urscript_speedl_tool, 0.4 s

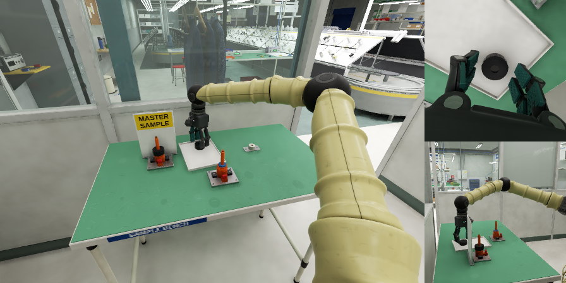R -62 489 812, 0 100 0, -62 0 79, 68. Camera 531, 0 52 85, 100 0 0

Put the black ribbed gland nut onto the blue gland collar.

speedl(in_tool([0.000, -0.001, 0.019, 0.00, 0.00, 0.00]), a=5)
rq_move(99)
